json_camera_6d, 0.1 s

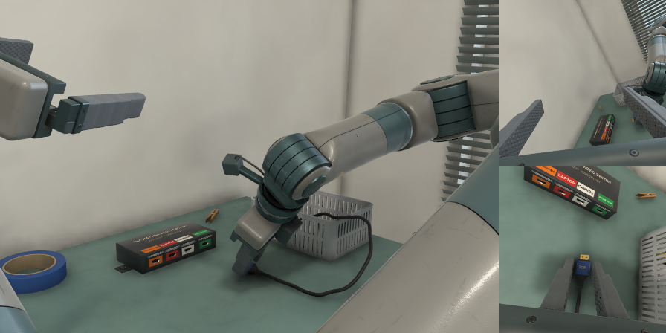R -4 160 886, -25 62 74, 60 -51 62, 30. L -180 -91 538, 25 -16 96, 89 42 -16, 128. Camera 395, 2 -97 -24
{"right": {"position": [-0.004, 0.160, 0.886], "rotation": [-0.762, -0.601, 0.240, 0.595, -0.505, 0.625], "gripper": 0.030}, "left": {"position": [-0.180, -0.091, 0.538], "rotation": [0.379, -0.892, -0.248, 0.891, 0.424, -0.161], "gripper": 0.128}}

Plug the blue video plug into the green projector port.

{"right": {"position": [-0.004, 0.160, 0.886], "rotation": [-0.762, -0.601, 0.240, 0.595, -0.505, 0.625], "gripper": 0.027}, "left": {"position": [-0.180, -0.091, 0.538], "rotation": [0.380, -0.891, -0.248, 0.891, 0.425, -0.160], "gripper": 0.128}}
